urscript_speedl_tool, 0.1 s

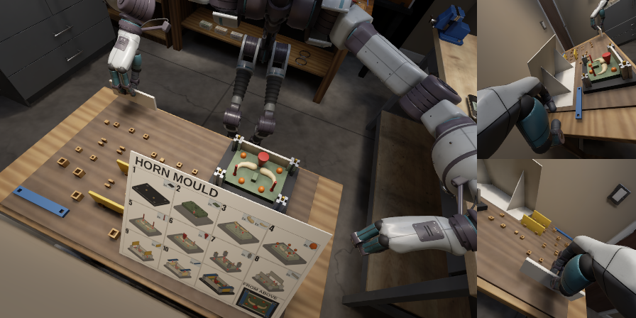R -287 581 646, -3 100 -7, -38 -8 -92, 2, tips 21 47 153, 33 70 154, 10 69 154. L 370 538 147, -13 99 0, 99 13 10, 8, tips 24 -38 133, 26 -79 135, 9 -54 93. Base. Camera 1494, 11 82 56, 99 -13 0

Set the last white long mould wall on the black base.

speedl(in_tool([0.168, 0.055, -0.138, 0.00, 0.00, 0.00]), a=5) # right
rq_move(255) # right
set_thumb([0.000, 0.000, 0.000]) # right
set_index([0.000, 0.000, 0.000]) # right
set_middle([0.000, 0.000, 0.000]) # right
speedl(in_tool([0.000, 0.000, 0.000, 0.00, 0.00, 0.00]), a=5) # left
rq_move(237) # left
set_thumb([0.000, 0.000, 0.000]) # left
set_index([0.000, 0.000, 0.000]) # left
set_middle([0.000, 0.000, 0.000]) # left
set_base([0.000, 0.000, 0.00])
